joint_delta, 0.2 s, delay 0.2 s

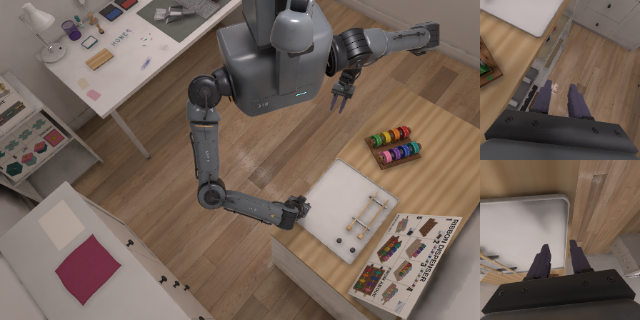R joints 47 18 -89 78 -59 -6 9, 311 24 67, -32 40 -86, -78 -63 0, 38. L joints -17 75 -115 109 65 4 -154, -65 333 126, 44 -39 -81, -67 -75 0, 33. Torso joints 767. Base. Camera 708 -245 1472, -44 4 -90, 27 96 -9

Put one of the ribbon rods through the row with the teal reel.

R500500500500499500500500 L500499500500500500500500 B575594460
